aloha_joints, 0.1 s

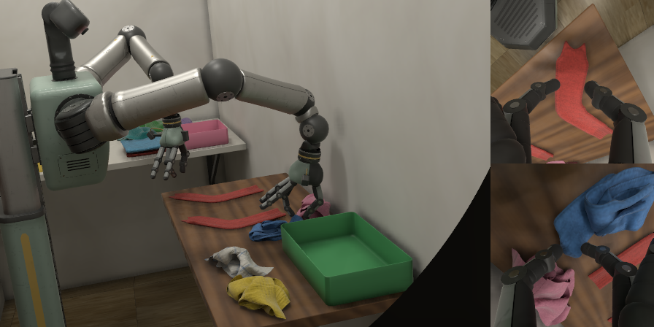R joints 109 24 -134 69 -68 41 -28, 597 -256 48, -22 8 -97, -91 34 24, 22, tips 0 -21 145, 23 100 131, 0 19 146, -23 102 130. L joints 123 44 -120 140 -69 10 46, 362 194 92, 0 -1 -100, 72 70 -1, 30, tips 0 25 145, 23 -103 129, 0 -23 147, -23 -100 131. Torso joints 649. Base. Camera -3 -1859 686, 27 92 -27, 95 -30 -9
[2.144, 0.775, -2.087, 2.447, -1.198, 0.183, 0.800, 0.24, 0.000, 0.025, 0.145, 0.023, -0.103, 0.129, 0.000, -0.023, 0.147, -0.023, -0.100, 0.131, 1.897, 0.410, -2.343, 1.201, -1.191, 0.711, -0.485, 0.18, 0.000, -0.021, 0.145, 0.023, 0.100, 0.131, 0.000, 0.019, 0.146, -0.023, 0.102, 0.130, 0.649, 0.000, 0.000, 0.000]

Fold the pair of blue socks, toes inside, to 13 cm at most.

[2.145, 0.775, -2.087, 2.447, -1.198, 0.183, 0.800, 0.24, 0.000, 0.024, 0.145, 0.023, -0.102, 0.129, 0.000, -0.024, 0.147, -0.023, -0.104, 0.129, 1.883, 0.409, -2.342, 1.195, -1.182, 0.704, -0.481, 0.18, 0.000, -0.022, 0.145, 0.023, 0.104, 0.127, 0.000, 0.019, 0.147, -0.023, 0.102, 0.129, 0.649, 0.000, 0.000, 0.000]
